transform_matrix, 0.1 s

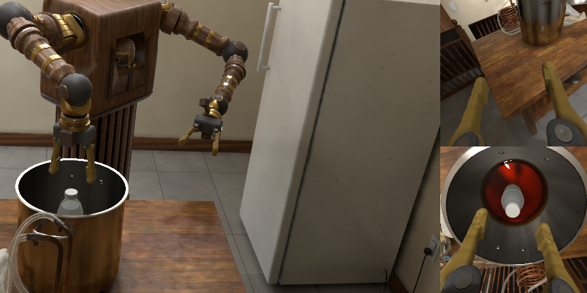R 463 -581 270, 3 -2 -100, 95 32 2, 80. L 493 -76 170, 32 -91 -26, -94 -33 1, 90. Camera 1397 -1579 1076, -43 78 -45, 83 54 14
right matrix: -0.324 0.946 0.029 0.463 0.946 0.324 -0.022 -0.581 -0.030 0.021 -0.999 0.270; gripper: 0.080
left matrix: 0.095 -0.944 0.315 0.493 -0.246 -0.329 -0.912 -0.076 0.965 0.009 -0.264 0.170; gripper: 0.090

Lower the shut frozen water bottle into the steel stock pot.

right matrix: -0.310 0.943 0.118 0.462 0.942 0.322 -0.099 -0.581 -0.131 0.081 -0.988 0.329; gripper: 0.085
left matrix: 0.095 -0.944 0.316 0.493 -0.246 -0.330 -0.911 -0.075 0.965 0.009 -0.264 0.170
